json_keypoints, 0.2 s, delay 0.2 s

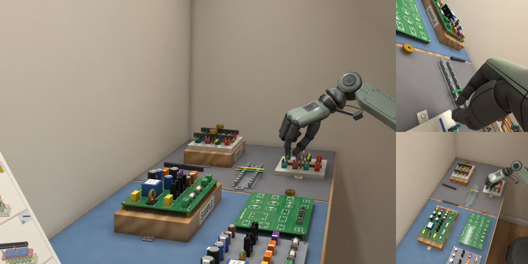R 597 -101 934, 32 -6 -95, 74 63 21, 1, tips 20 42 149, 21 70 150, 8 52 90, -13 48 80. Base. Camera 399 1483 1320, 30 -93 -21, -95 -31 2
{"arm": {"points": [558.3, -94.2, 1047.8, 589.1, -107.9, 932.2, 604.4, -94.8, 936.5], "thumb": [19.6, 41.7, 149.0], "index": [21.3, 70.3, 150.4], "middle": [8.0, 52.3, 89.9], "ring": [-13.4, 48.4, 80.1]}, "base": [0.0, 0.0, 0.000]}

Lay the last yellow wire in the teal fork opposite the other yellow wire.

{"arm": {"points": [590.3, -105.5, 1048.6, 623.1, -105.7, 932.7, 633.8, -89.2, 937.5], "thumb": [19.8, 41.8, 149.1], "index": [21.5, 70.7, 150.7], "middle": [8.0, 52.5, 90.1], "ring": [-13.4, 48.4, 80.4]}}
